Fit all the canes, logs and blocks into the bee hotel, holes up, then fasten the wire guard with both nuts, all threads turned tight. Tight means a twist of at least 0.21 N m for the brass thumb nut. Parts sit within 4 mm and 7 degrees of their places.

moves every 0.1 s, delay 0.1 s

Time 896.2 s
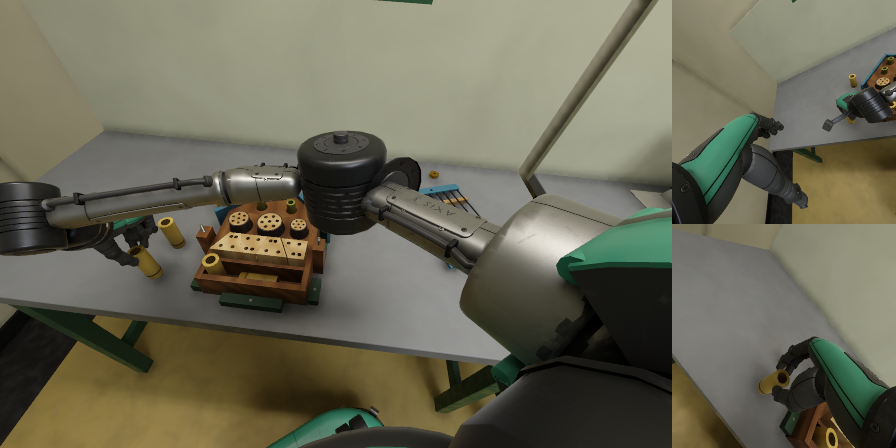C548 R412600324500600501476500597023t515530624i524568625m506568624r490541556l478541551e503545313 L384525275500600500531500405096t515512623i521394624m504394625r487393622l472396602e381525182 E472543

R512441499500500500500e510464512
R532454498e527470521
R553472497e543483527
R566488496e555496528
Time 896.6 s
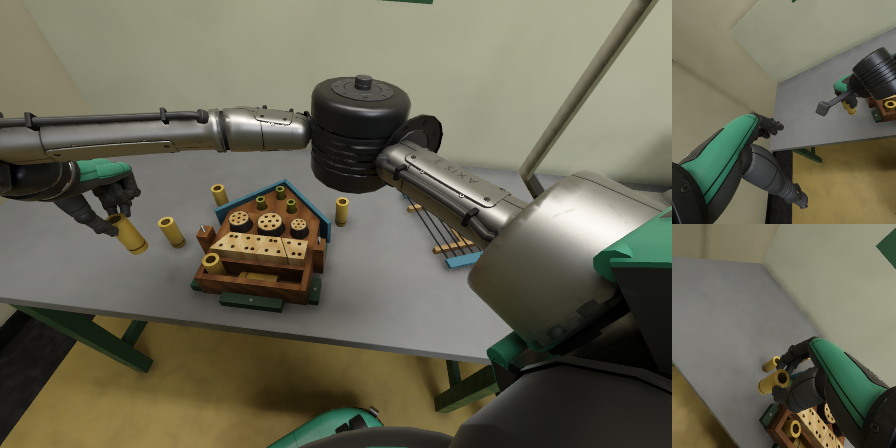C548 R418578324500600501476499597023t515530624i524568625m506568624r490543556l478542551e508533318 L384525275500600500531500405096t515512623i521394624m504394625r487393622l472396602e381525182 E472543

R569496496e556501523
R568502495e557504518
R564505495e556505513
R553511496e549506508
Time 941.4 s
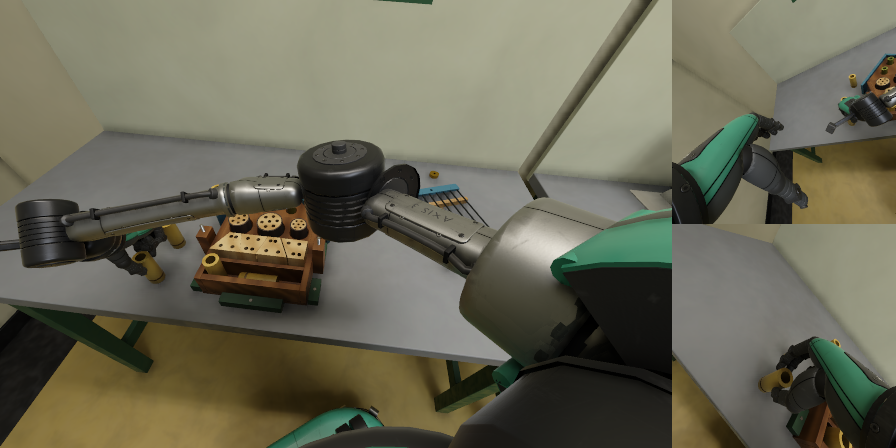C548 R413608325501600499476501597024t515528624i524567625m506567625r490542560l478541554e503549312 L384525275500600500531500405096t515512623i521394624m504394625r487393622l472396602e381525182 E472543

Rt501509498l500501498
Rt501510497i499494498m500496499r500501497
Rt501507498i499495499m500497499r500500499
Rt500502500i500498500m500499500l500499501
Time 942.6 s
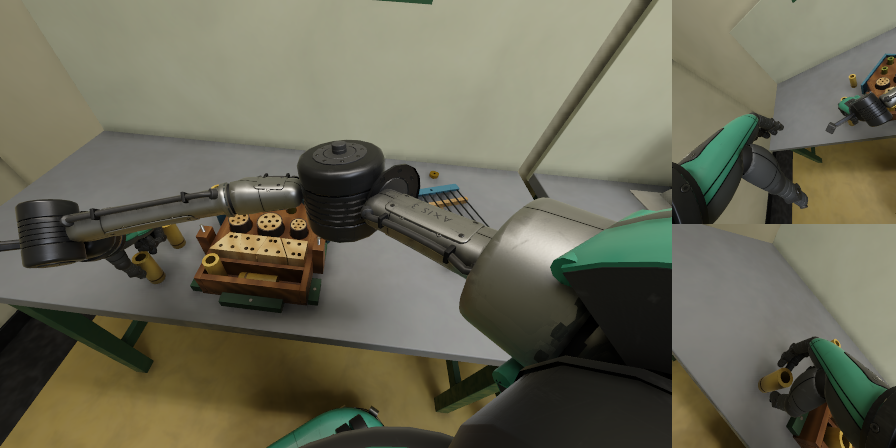C548 R413608324500600499476501597043t515519624i524577626m507576625r490541560l478540554e503549312 L384525275500600500531500405096t515512623i521394624m504394625r487393622l472396602e381525182 E472543

hold
Rr500500502l501500502
Rr500500502
hold
Rr500500502l500500502
hold
Rr500500502
R500499500r500499501l500499501
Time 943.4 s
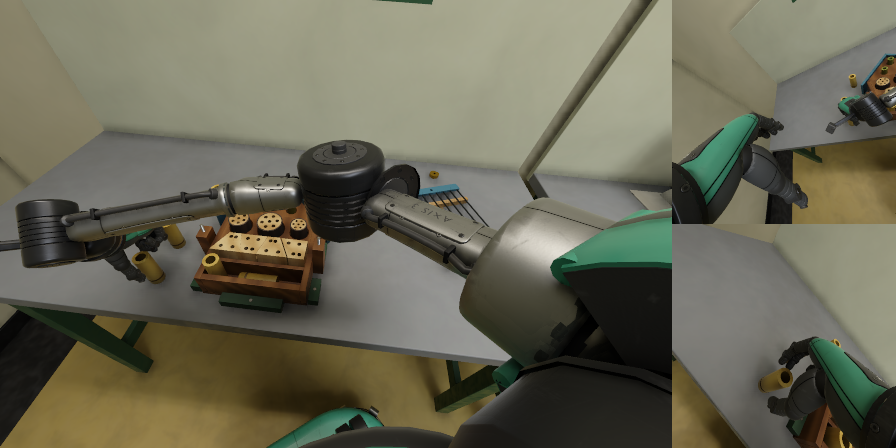C548 R413608324501600499476501597051t515513624i524580625m507580625r490541564l478540559e503549312 L384525275500600500531500405096t515512623i521394624m504394625r487393622l472396602e381525182 E472543

R500493500r500499501
R500484500r500499501l501499501
R500469500
R501458500
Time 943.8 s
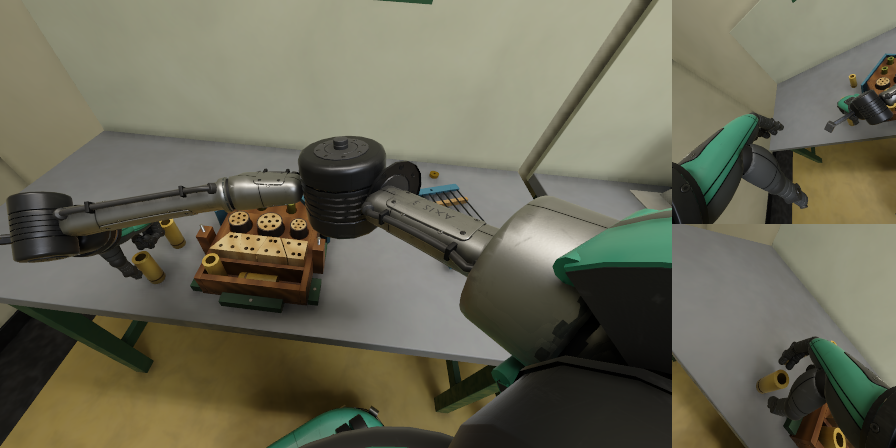C548 R413604324500600499476501597051t515513624i524580625m507580625r490540566l479539560e503548312 L384525275500600500531500405096t515512623i521394624m504394625r487393622l472396602e381525182 E472543

R501456500
R500461500
R500472499e499484502
R500483499e499486501
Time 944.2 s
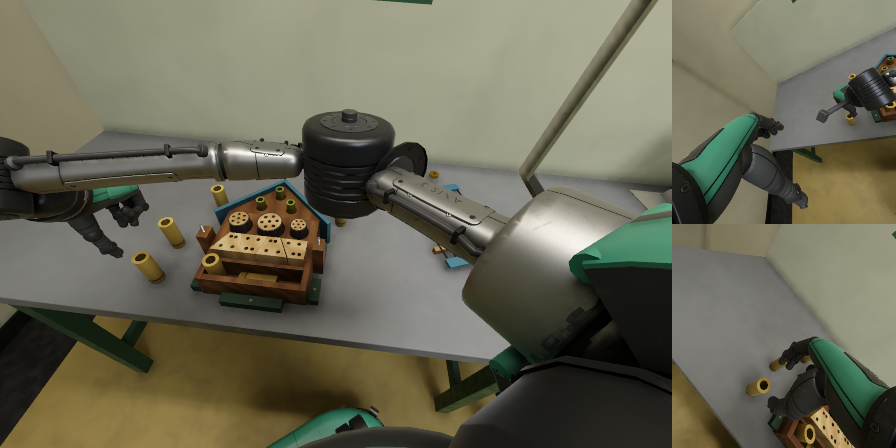C548 R413588324500600499476501597052t515513624i524580625m507580625r490540566l479539560e504541314 L384525275500600500531500405096t515512623i521394624m504394625r487393622l472396602e381525182 E472543

R500492500e500491501
hold
hold
hold
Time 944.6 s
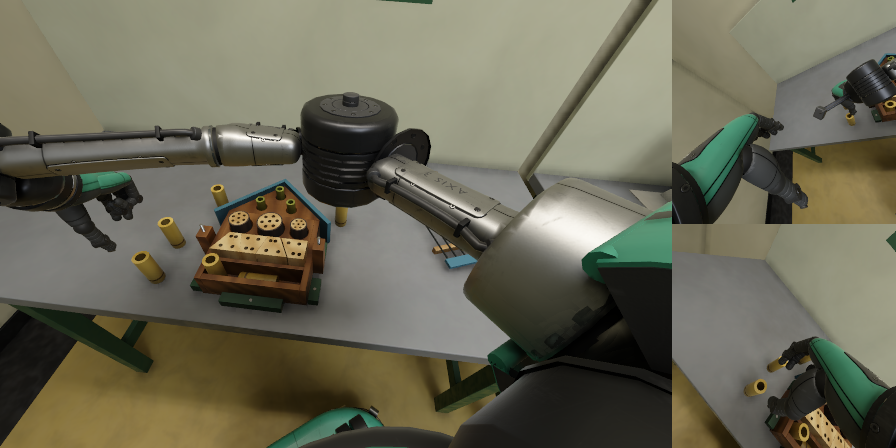C548 R413584324500600499476501597052t515513624i524580625m507580625r490540566l479539560e504537315 L384525275500600500531500405096t515512623i521394624m504394625r487393622l472396602e381525182 E472543

R500507501501500500500t500503500i500497500m500497500
R500514501i500498500m500499500l500500499
R500524500t500508499i499496499m500497499r500500498l500500498
R499527500t500501500i500499500m500499500r499500500l500500499
R500523500t500504500i500497500m500497500
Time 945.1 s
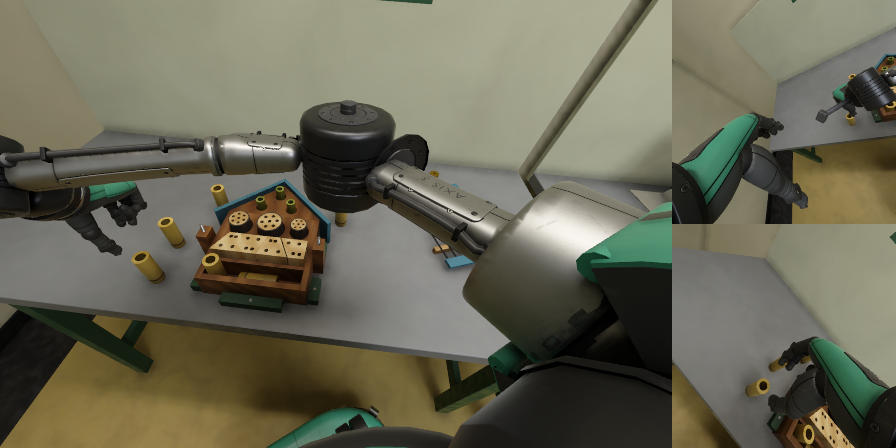C548 R413590325501600500476500597046t515517624i524578625m506578625r490540566l479539559e503540314 L384525275500600500531500405096t515512623i521394624m504394625r487393622l472396602e381525182 E472543

R500514500t500499501i500499501m500499501r500500501l500500501
R500507500t500499500
R500503500
hold
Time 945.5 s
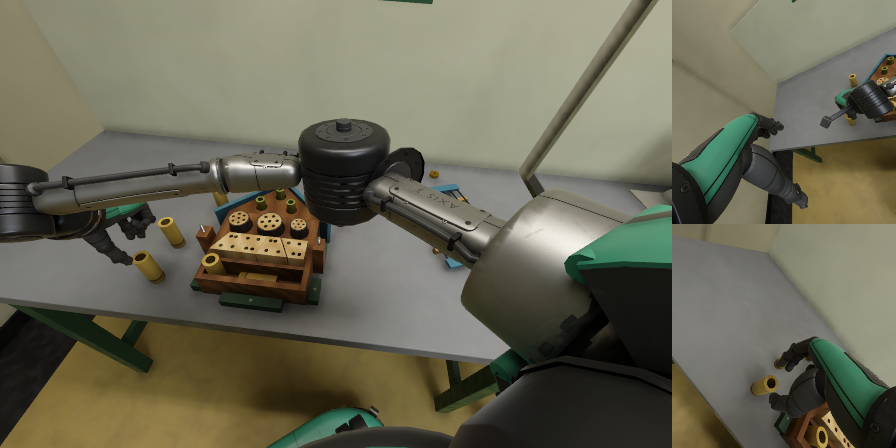C548 R413597325501600500476500597042t515518625i524576626m506576626r490540566l479539559e503543313 L384525275500600500531500405096t515512623i521394624m504394625r487393622l472396602e381525182 E472543

hold
hold
R501506500500500501500t500502500i500499499m500499499
R501512500i500496499m500496499
R501516500t500502500i500497500m500498500
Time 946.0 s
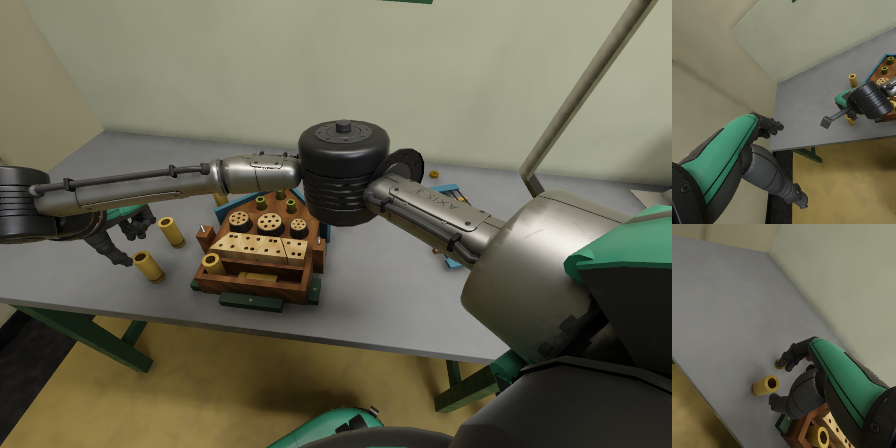C548 R413598325500600500476500597043t515518624i523575626m506576625r490540566l479539559e503544314 L384525275500600500531500405096t515512623i521394624m504394625r487393622l472396602e381525182 E472543

R500516500t500506500i500496500m500497500r500500498l500500499
R500514500t500504500m500497500r500500501l501500500
R500510499m500498500r499500500e500501499
Rt500507499i500496499m500495499r500501499l500500499
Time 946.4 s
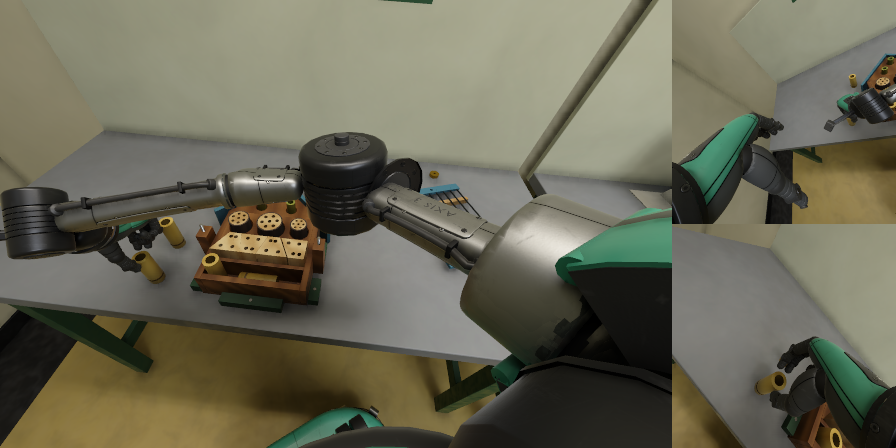C548 R413604325500600500476500597034t515522624i523571625m506572625r490540565l479539559e504547313 L384525275500600500531500405096t515512623i521394624m504394625r487393622l472396602e381525182 E472543

Rt500501500i501500500m500499500r500501500l500500501
Rt500505499i500498500m500497499r500500499l500500499
Rt500501501i500497501m500497501r500500501l500500501
Rt500502501
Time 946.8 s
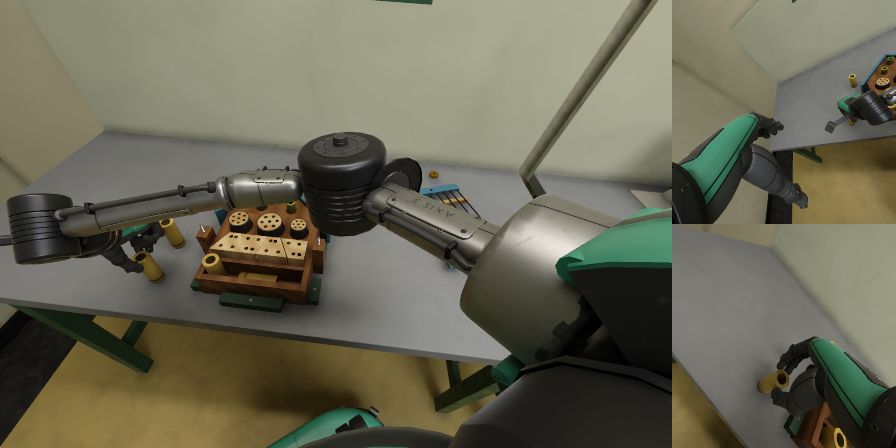C548 R413605325500600500476500597028t515526624i524569625m506569625r490541565l479539559e503547313 L384525275500600500531500405096t515512623i521394624m504394625r487393622l472396602e381525182 E472543

Rt500502500i500499500m499500500
R500500500t501508498i499498499m500498499r500500498l500500498
Rt501511497i499497499m500497498r500500497l501500497
R500500500500499500500
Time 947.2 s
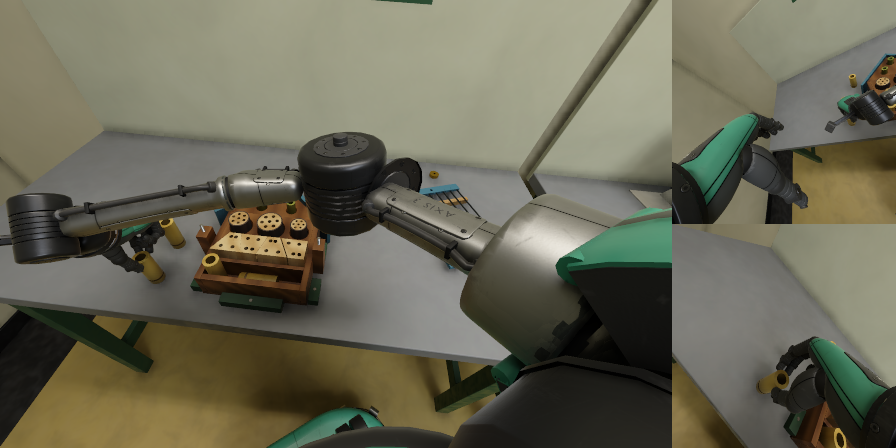C548 R413605325500600500476500597025t515528624i524568625m506567625r490541565l478539559e503547313 L384525275500600500531500405096t515512623i521394624m504394625r487393622l472396602e381525182 E472543

Rt500509497i500495498m500496498r500500497l501501497
Rt500512497i499492498m500493498r500500497
Rl500500498
Rt501512497r500500497l500500498
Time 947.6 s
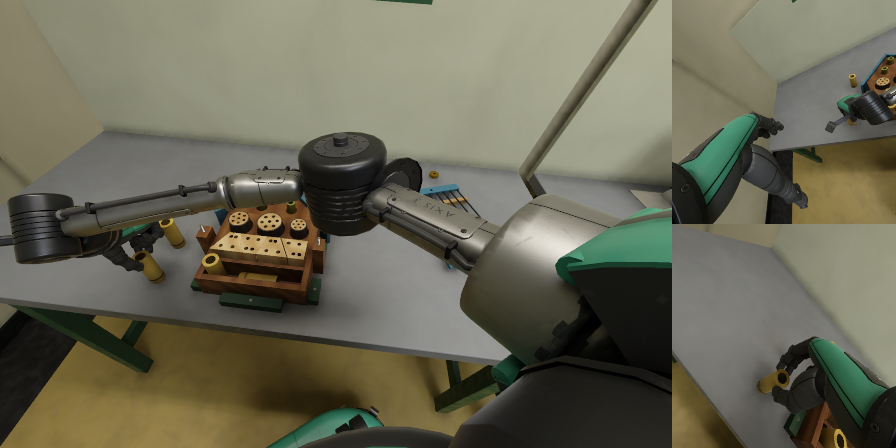C548 R413606325500600500475500597023t515529624i524567625m506567624r490540561l479540555e504547313 L384525275500600500531500405096t515512623i521394624m504394625r487393622l472396602e381525182 E472543

Rl500500498
hold
Rr500501498l500501498
R500496500
R500490500
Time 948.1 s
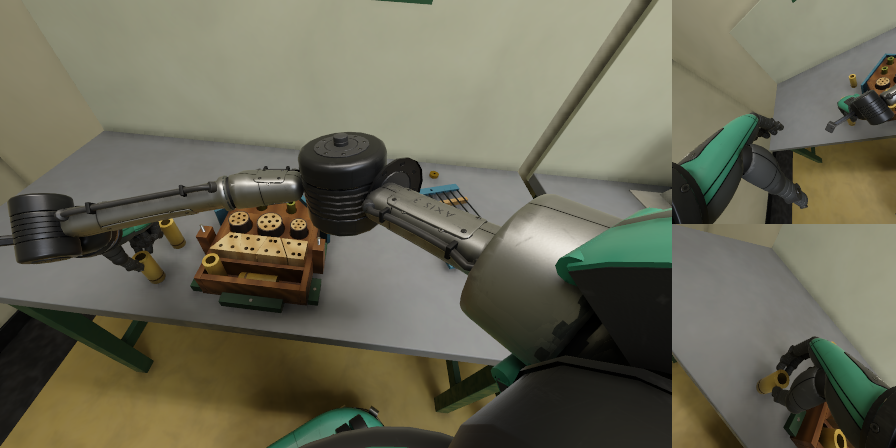C548 R413606325500600500475500597023t515529624i523567625m506566625r490541558l479540553e504547313 L384525275500600500531500405096t515512623i521394624m504394625r487393622l472396602e381525182 E472543

R500478500t501512497i500494499r499501499l500501499
R501464500
R503450500
R507441499t501511497m500495498r500501499e505471508
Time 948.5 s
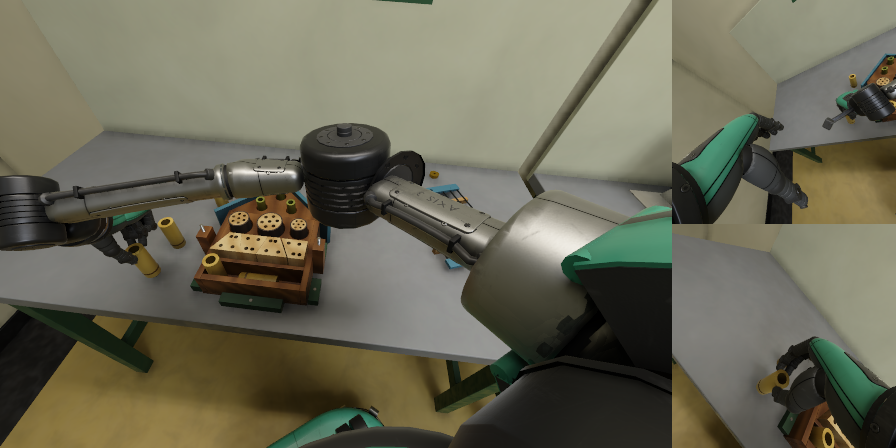C548 R413597325499600500475500597023t515529624i524567625m506566625r490542557l478542551e504544314 L384525275500600500531500405096t515512623i521394624m504394625r487393622l472396602e381525182 E472543

R520446498t501510498i499495499m500495499e516464515
R542462497t501509498m500496499r500501499e535472524
R560481496e550487528
R567492496t501508498i499496499e556498525
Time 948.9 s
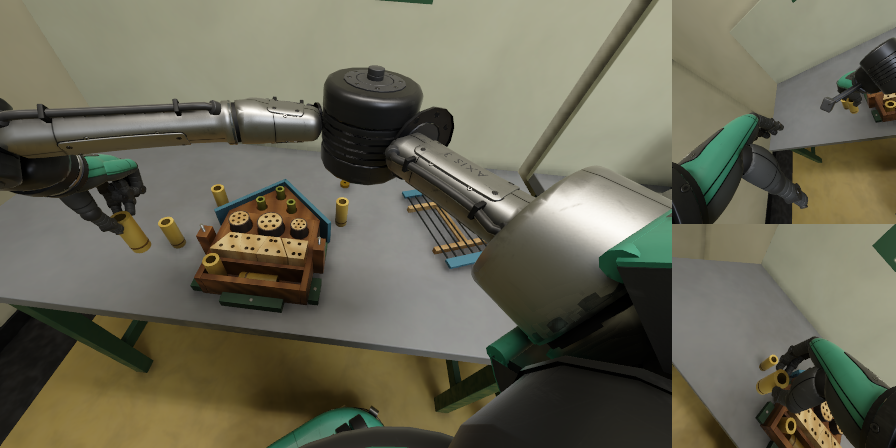C548 R421577324499600501475499597023t515529624i524567626m506567625r490543556l478542551e511532320 L384525275500600500531500405096t515512623i521394624m504394625r487393622l472396602e381525183 E472543

R568500496t501507498m500496499e557502520
R566504495m500497499e557504515
R558508495t501506499i499497499e552505510
R547513497r500500501e541507504
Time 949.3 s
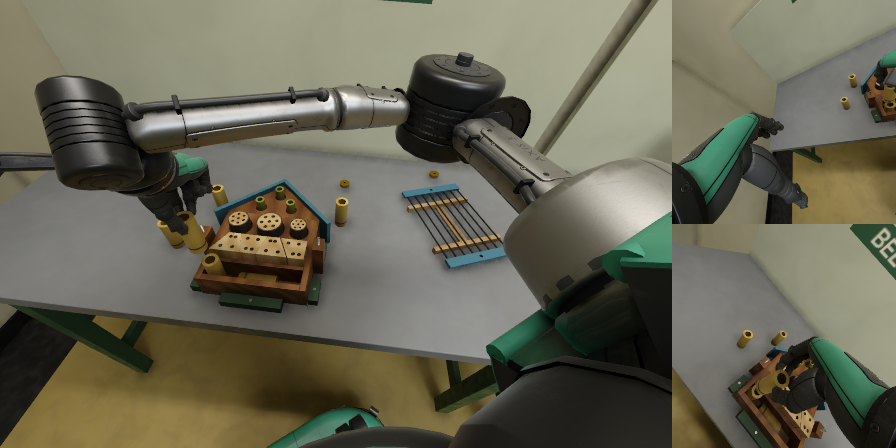C548 R448575322499600501475499597023t515528624i524567626m506567625r490543556l478542551e534532329 L384525275500600500531500405096t515512623i521394624m504394625r487393622l472396602e381525182 E472543

R531516498t501508498i499496499m500496499e529507502
R516515499
R506511499r500500499
R501506500
